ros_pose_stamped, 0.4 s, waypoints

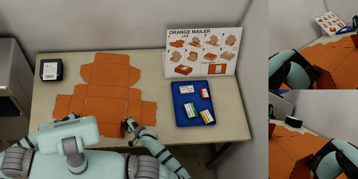R 346 -134 64, 12 51 -85, 90 31 31, 0, tips 17 37 68, 14 41 105, 5 37 63. L 348 97 66, 11 -51 -85, -89 33 -31, 0, tips 17 -37 67, 14 -41 105, 5 -37 63. Base. Camera -238 -185 1572, 47 1 -88, 6 -100 3
right_pose: {position: {x: 0.3463, y: -0.1337, z: 0.0642}, orientation: {x: -0.529, y: -0.804, z: -0.254, w: 0.094}}
right_gripper: {position: 0.0000}
right_thumb: {thumb_x: 0.0173, thumb_y: 0.0372, thumb_z: 0.0678}
right_index: {index_x: 0.0143, index_y: 0.0407, index_z: 0.1048}
right_middle: {middle_x: 0.0053, middle_y: 0.0367, middle_z: 0.0627}
left_pose: {position: {x: 0.3481, y: 0.0974, z: 0.0661}, orientation: {x: 0.519, y: -0.811, z: 0.254, w: 0.095}}
left_gripper: {position: 0.0000}
left_thumb: {thumb_x: 0.0174, thumb_y: -0.0372, thumb_z: 0.0673}
left_index: {index_x: 0.0142, index_y: -0.0413, index_z: 0.1050}
left_middle: {middle_x: 0.0050, middle_y: -0.0365, middle_z: 0.0626}
base: {forward: 0.0000, left: 0.0000, turn_left: 0.000}

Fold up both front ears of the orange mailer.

right_pose: {position: {x: 0.3484, y: -0.0908, z: 0.0331}, orientation: {x: -0.485, y: -0.831, z: -0.250, w: 0.111}}
right_thumb: {thumb_x: 0.0181, thumb_y: 0.0371, thumb_z: 0.0686}
right_index: {index_x: 0.0136, index_y: 0.0421, index_z: 0.1052}
right_middle: {middle_x: 0.0053, middle_y: 0.0366, middle_z: 0.0626}
left_pose: {position: {x: 0.3491, y: 0.0537, z: 0.0350}, orientation: {x: 0.475, y: -0.837, z: 0.247, w: 0.113}}
left_thumb: {thumb_x: 0.0180, thumb_y: -0.0366, thumb_z: 0.0680}
left_index: {index_x: 0.0143, index_y: -0.0413, index_z: 0.1052}
left_middle: {middle_x: 0.0052, middle_y: -0.0370, middle_z: 0.0622}
